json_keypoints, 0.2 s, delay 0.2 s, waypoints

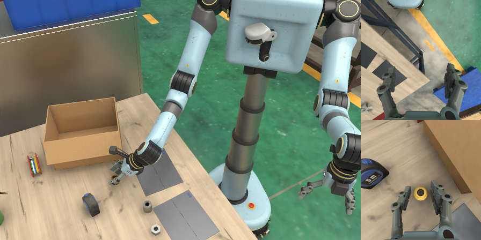R 571 -471 959, 9 -67 -74, -99 -17 2, 48. L 614 241 1170, 0 0 -100, 0 100 0, 104. Camera 1195 -27 1926, -71 -20 -67, -28 96 1
{"right": {"points": [559.3, -391.2, 1047.9, 604.2, -465.6, 958.3, 537.2, -476.9, 960.0]}, "left": {"points": [613.9, 240.9, 1289.6, 613.7, 302.9, 1169.6, 613.8, 178.9, 1169.6]}}

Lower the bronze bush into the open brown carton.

{"right": {"points": [559.6, -391.9, 1047.5, 590.3, -468.5, 958.2, 551.9, -475.0, 959.2]}, "left": {"points": [613.8, 241.2, 1289.7, 613.8, 303.2, 1169.7, 613.8, 179.2, 1169.7]}}
